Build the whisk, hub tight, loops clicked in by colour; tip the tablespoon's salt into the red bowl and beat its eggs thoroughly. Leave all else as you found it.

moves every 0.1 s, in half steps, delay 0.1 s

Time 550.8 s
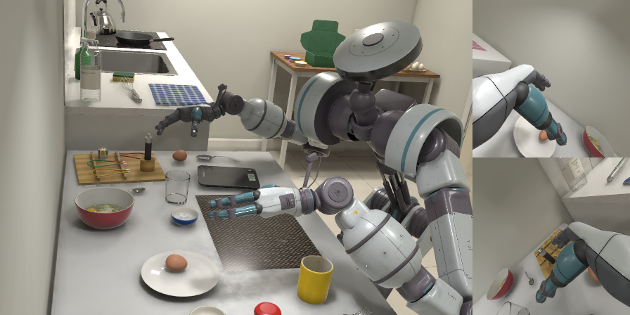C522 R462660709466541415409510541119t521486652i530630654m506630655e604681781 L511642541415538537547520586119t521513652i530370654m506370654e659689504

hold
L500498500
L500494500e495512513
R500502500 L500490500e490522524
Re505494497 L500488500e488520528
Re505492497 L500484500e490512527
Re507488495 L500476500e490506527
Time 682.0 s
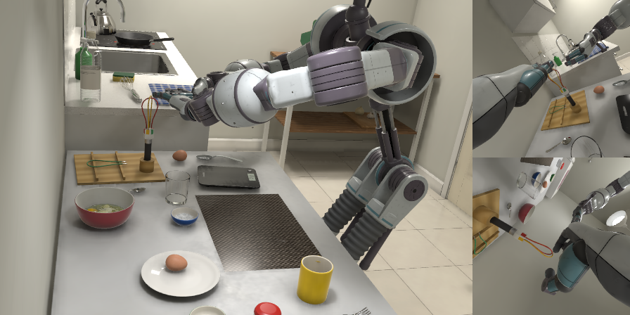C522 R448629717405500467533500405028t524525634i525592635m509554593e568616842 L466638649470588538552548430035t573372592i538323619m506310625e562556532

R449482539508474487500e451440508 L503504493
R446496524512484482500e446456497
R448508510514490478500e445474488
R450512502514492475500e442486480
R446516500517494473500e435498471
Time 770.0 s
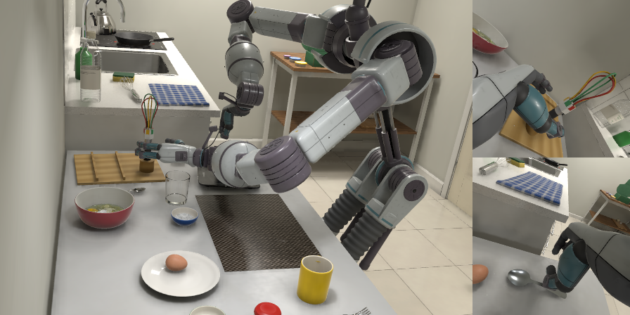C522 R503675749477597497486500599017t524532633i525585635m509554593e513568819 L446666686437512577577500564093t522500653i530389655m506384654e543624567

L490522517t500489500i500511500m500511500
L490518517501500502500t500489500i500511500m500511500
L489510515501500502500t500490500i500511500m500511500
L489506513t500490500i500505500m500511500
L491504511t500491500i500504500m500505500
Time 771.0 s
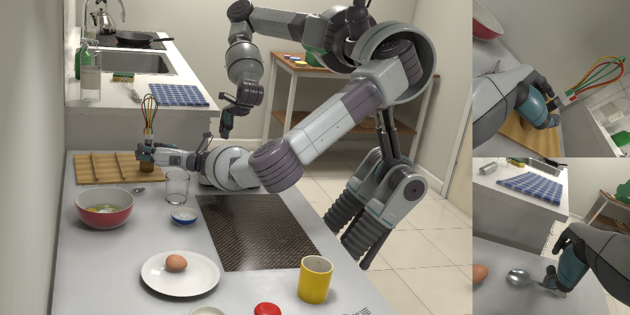C522 R503675749477597497486500599017t524532633i525585635m509554593e513568819 L441672694437509577577500563046t521476653i530411654m506409654e540630576

Lt500498500m500501500
Lt500499500i500499500m500501500
Li500499500
Lt500499500
hold
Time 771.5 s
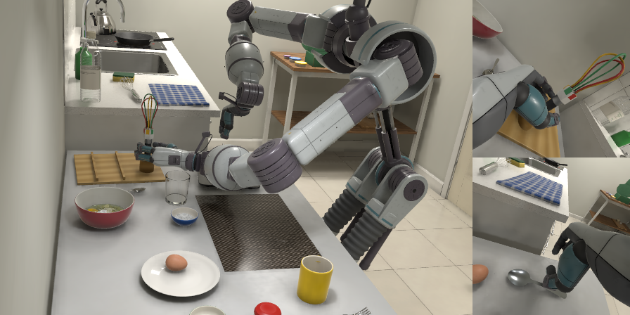C522 R503675749477597497486500599017t524532633i525585635m509554593e513568819 L440672695437509577577500563043t521474653i530411655m506410654e539630577

hold
hold
hold
hold
hold
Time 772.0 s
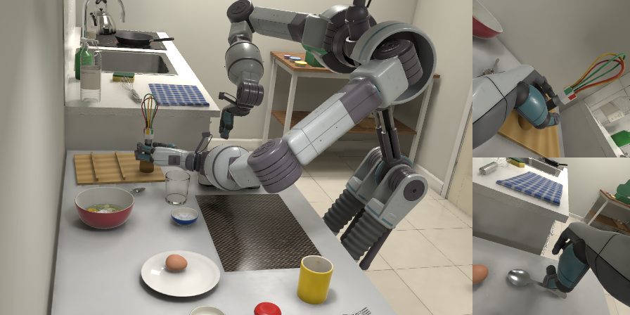C522 R503675749477597497486500599017t524532633i525585635m509554593e513568819 L440672695437509577577500563042t521474653i530411655m506411654e539630577

hold
hold
hold
hold
hold
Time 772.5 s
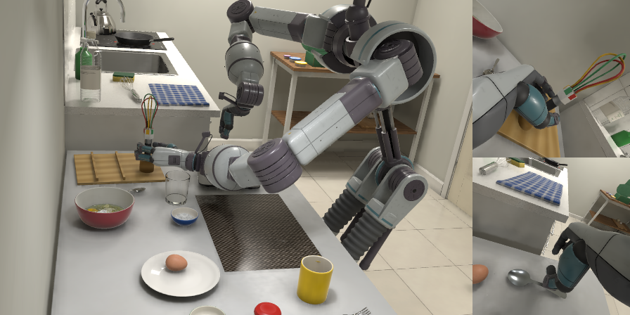C522 R503675749477597497486500599017t524532633i525585635m509554593e513568819 L440672695437509577577500563042t521474653i530411655m506411654e539630577

hold
hold
hold
hold
hold
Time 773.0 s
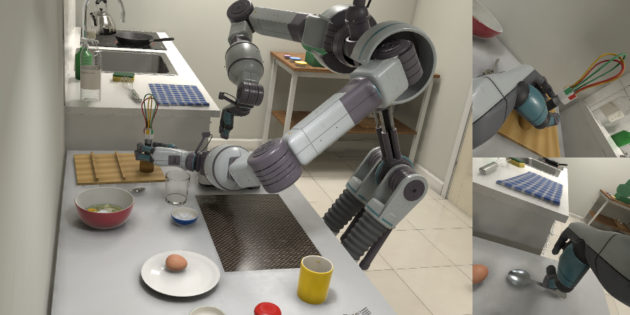C522 R503675749477597497486500599017t524532633i525585635m509554593e513568819 L440672695437509577577500563042t521474653i530411655m506411654e539630577

hold
hold
hold
hold
hold
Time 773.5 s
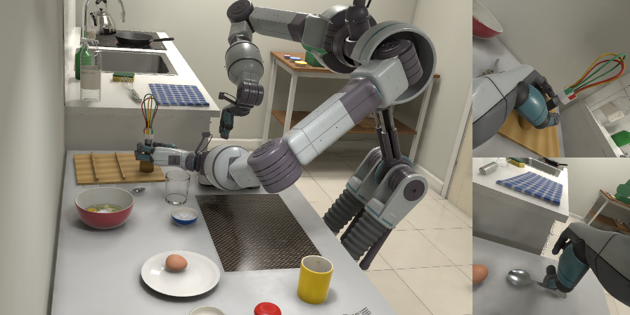C522 R503675749477597497486500599017t524532633i525585635m509554593e513568819 L440672695437509577577500563042t521474653i530411655m506411654e539630577

hold
hold
hold
hold
L500500497t500498500i500502500m500502500
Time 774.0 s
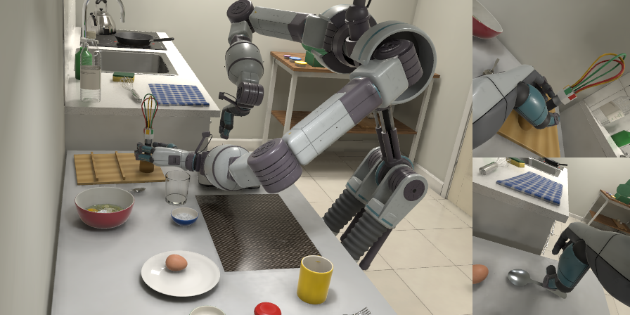C522 R503675749477597497486500599017t524532633i525585635m509554593e513568819 L440672695437509577577500563042t521474653i530411655m506411654e539630577

L501500494t500495500i500505500m500505500
Lt500495500
L499500498t500495500i500505500m500505500
Lt500496500i500505500m500505500
Lt500496500i500505500m500505500
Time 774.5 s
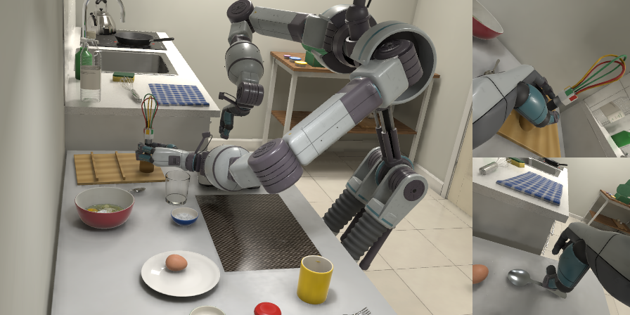C522 R503675749477597497486500599017t524532633i525585635m509554593e513568819 L440672694437509577577500563032t522469653i530416655m506416654e540630576

Lt500496500i500505500m500505500
Lt500495500i500505500m500505500
Lt500495500i500505500m500505500
Lt499500500i500503500m500502500
Lt501490497i500505498m500502499
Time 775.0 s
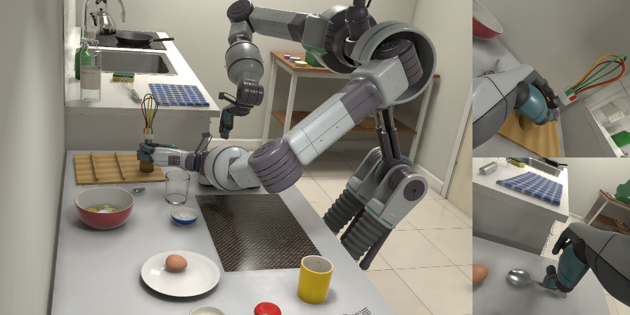C522 R503675749477597497486500599017t524532633i525585635m509554593e513568819 L440672694437509577577500563021t522464654i530423655m506423655e540630577

Lt502480494i500511496m500505497
Lt503473490i499515494m500507496
Lt502475492
Li499516494m501509497
Li500517494
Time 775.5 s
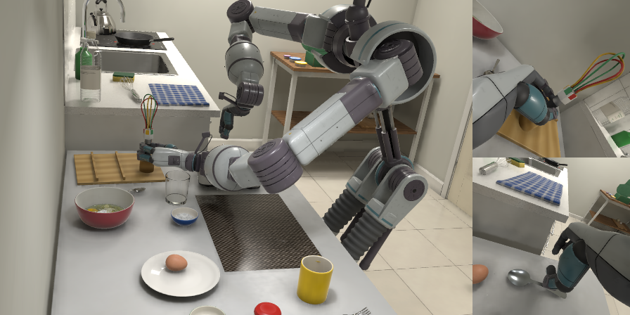C522 R503675749477597497486500599017t524532633i525585635m509554593e513568819 L440672694437509577577500563017t522461653i529424654m505423654e540630577

hold
hold
hold
hold
hold
